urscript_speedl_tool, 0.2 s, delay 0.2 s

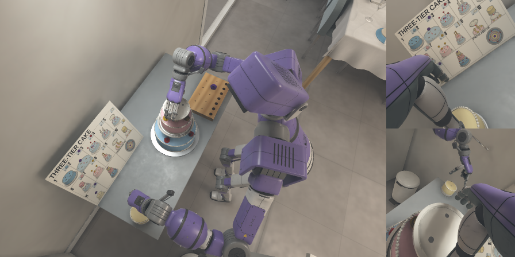R 2 867 528, -1 100 -3, -29 -3 -96, 96, tips 16 -29 114, 21 122 114, 4 121 115, -13 119 114. L -139 1013 138, -4 100 3, 88 5 -47, 70, tips 15 12 123, 15 -101 125, 6 -44 74, -10 -40 66. Base. Camera 1901, 8 90 43, 100 -8 0

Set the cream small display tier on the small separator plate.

speedl(in_tool([-0.043, -0.123, -0.021, -0.04, -0.05, 0.60]), a=5) # right
rq_move(0) # right
set_thumb([0.000, 0.000, 0.000]) # right
set_index([0.000, 0.000, 0.000]) # right
set_middle([0.000, 0.000, 0.000]) # right
set_ring([0.000, 0.000, 0.000]) # right
speedl(in_tool([-0.028, 0.007, 0.103, 0.00, 0.00, 0.00]), a=5) # left
rq_move(69) # left
set_thumb([0.000, 0.000, 0.000]) # left
set_index([0.000, 0.000, 0.000]) # left
set_middle([0.000, 0.000, 0.000]) # left
set_ring([0.000, 0.000, 0.000]) # left
set_base([0.000, 0.000, 0.00])
